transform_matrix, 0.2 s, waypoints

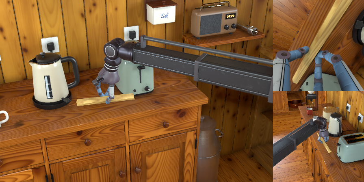R 154 972 77, 4 28 -96, 64 73 24, 14, tips 0 -36 146, 5 2 146, -4 1 146. Camera -1017 245 857, 79 38 -48, 43 -90 -2
matrix: -0.770 0.637 0.040 0.154 0.620 0.732 0.282 0.972 0.150 0.242 -0.959 0.077; gripper: 0.014; thumb: 0.000 -0.036 0.146; index: 0.005 0.002 0.146; middle: -0.004 0.001 0.146

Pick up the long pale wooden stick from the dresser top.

matrix: -0.708 0.704 0.060 0.164 0.647 0.612 0.455 0.960 0.284 0.361 -0.888 0.095; gripper: 0.033; thumb: 0.000 -0.008 0.135; index: -0.028 -0.016 0.115; middle: 0.029 -0.016 0.115
